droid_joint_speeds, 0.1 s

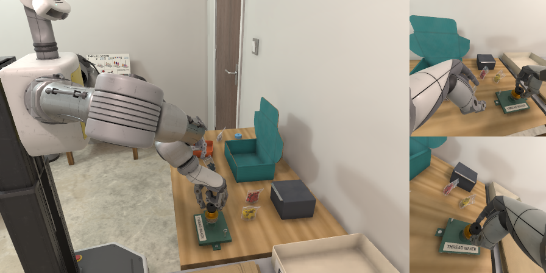R joints 80 86 -100 131 -139 67 -73, 474 -357 95, 0 2 -100, 90 -44 -1, 20, tips 14 25 133, 17 76 135, 7 47 75, -11 45 65. L joints 42 14 -65 126 8 -85 103, 471 -167 164, -3 -63 -78, -100 4 0, 28, tips 14 -20 134, 16 -82 135, 7 -47 81, -11 -43 71. Torso joints 723. Base. Camera 259 -990 636, 27 87 -42, 95 -30 -1

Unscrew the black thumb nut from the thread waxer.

[0.07, -0.62, 0.14, -0.46, 0.92, 1.20, 1.60, 0.80, -0.006, -0.005, 0.010, 0.000, 0.000, 0.000, 0.000, -0.006, 0.010, 0.000, 0.000, 0.000, 0.03, -0.01, 0.02, 0.03, 0.03, -0.05, 0.00, 0.73, 0.000, 0.000, 0.000, 0.000, 0.000, 0.000, 0.000, 0.000, 0.000, 0.000, 0.000, 0.000, -0.019, 0.000, 0.000, 0.00]
